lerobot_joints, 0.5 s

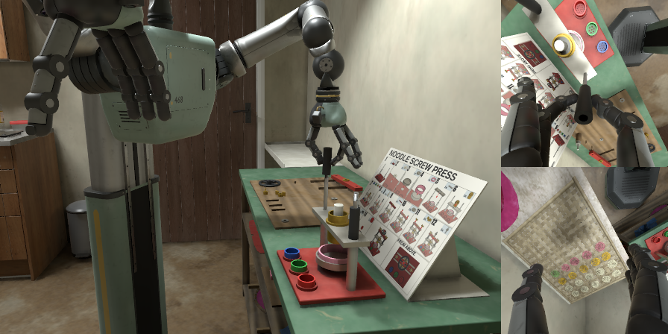R joints 4 138 -11 102 -73 46 13, 375 -546 440, 0 0 -100, 0 100 0, 126, tips 0 -75 145, 23 74 147, 0 74 147, -23 74 147. L joints 121 24 -114 113 -70 20 168, 478 95 274, 2 1 -100, -99 16 -2, 16, tips 0 18 145, 23 -84 143, 0 -16 146, -23 -77 145. Torso joints 750. Base. Camera 677 -848 469, -39 89 -22, 92 40 -1
{"right_j1.pos": 4.5, "right_j2.pos": 138.5, "right_j3.pos": -10.6, "right_j4.pos": 102.3, "right_j5.pos": -73.0, "right_j6.pos": 46.0, "right_j7.pos": 12.7, "right_grip.pos": 100, "right_thumb_x.pos": 0.0, "right_thumb_y.pos": -75.3, "right_thumb_z.pos": 145.1, "right_index_x.pos": 23.0, "right_index_y.pos": 73.7, "right_index_z.pos": 146.7, "right_middle_x.pos": 0.0, "right_middle_y.pos": 73.7, "right_middle_z.pos": 146.7, "right_ring_x.pos": -23.0, "right_ring_y.pos": 73.7, "right_ring_z.pos": 146.7, "left_j1.pos": 120.7, "left_j2.pos": 23.8, "left_j3.pos": -114.3, "left_j4.pos": 112.5, "left_j5.pos": -69.5, "left_j6.pos": 20.2, "left_j7.pos": 167.6, "left_grip.pos": 13, "left_thumb_x.pos": 0.0, "left_thumb_y.pos": 17.8, "left_thumb_z.pos": 144.6, "left_index_x.pos": 23.0, "left_index_y.pos": -83.9, "left_index_z.pos": 143.2, "left_middle_x.pos": 0.0, "left_middle_y.pos": -16.1, "left_middle_z.pos": 146.5, "left_ring_x.pos": -23.0, "left_ring_y.pos": -76.5, "left_ring_z.pos": 145.3, "t1.pos": 749.8, "forward.pos": 0.0, "left.pos": 0.0, "turn_left.pos": 0.0}

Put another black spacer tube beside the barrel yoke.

{"right_j1.pos": 4.5, "right_j2.pos": 138.4, "right_j3.pos": -10.7, "right_j4.pos": 102.4, "right_j5.pos": -73.0, "right_j6.pos": 45.9, "right_j7.pos": 12.8, "right_grip.pos": 100, "right_thumb_x.pos": 0.0, "right_thumb_y.pos": -75.3, "right_thumb_z.pos": 145.1, "right_index_x.pos": 23.0, "right_index_y.pos": 73.6, "right_index_z.pos": 146.8, "right_middle_x.pos": 0.0, "right_middle_y.pos": 73.6, "right_middle_z.pos": 146.8, "right_ring_x.pos": -23.0, "right_ring_y.pos": 73.6, "right_ring_z.pos": 146.8, "left_j1.pos": 115.0, "left_j2.pos": 22.8, "left_j3.pos": -117.6, "left_j4.pos": 112.3, "left_j5.pos": -65.9, "left_j6.pos": 13.5, "left_j7.pos": 168.1, "left_grip.pos": 1, "left_thumb_x.pos": 0.0, "left_thumb_y.pos": 10.8, "left_thumb_z.pos": 142.6, "left_index_x.pos": 23.0, "left_index_y.pos": -88.5, "left_index_z.pos": 140.0, "left_middle_x.pos": 0.0, "left_middle_y.pos": -6.0, "left_middle_z.pos": 143.1, "left_ring_x.pos": -23.0, "left_ring_y.pos": -77.6, "left_ring_z.pos": 145.4, "t1.pos": 750.5, "forward.pos": 0.0, "left.pos": 0.0, "turn_left.pos": 0.0}
